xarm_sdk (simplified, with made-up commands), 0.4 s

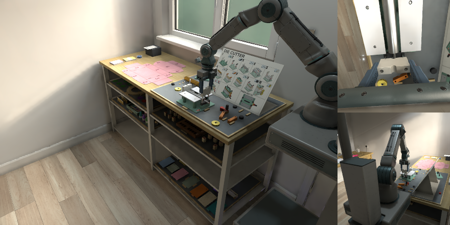R 617 120 144, 0 0 -100, -1 -100 0, 63. Base. Camera -218 1029 738, 68 -52 -52, -62 -79 -2
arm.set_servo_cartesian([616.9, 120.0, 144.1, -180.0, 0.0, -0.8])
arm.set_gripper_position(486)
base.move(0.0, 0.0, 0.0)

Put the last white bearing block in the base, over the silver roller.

arm.set_servo_cartesian([616.6, 120.1, 104.3, -180.0, 0.0, -0.8])
arm.set_gripper_position(409)
